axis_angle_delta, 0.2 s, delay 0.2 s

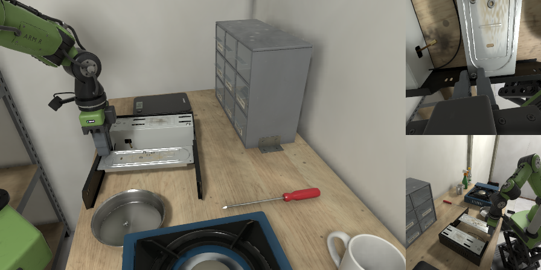R 18 412 934, 0 0 -100, 68 -73 0, 15. Camera 563 84 1335, -48 69 -54, 83 56 -2

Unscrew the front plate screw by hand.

position: 0.1 0.0 -0.1; rotation: 0.01 0.00 -1.00 48.1; gripper: 1.5
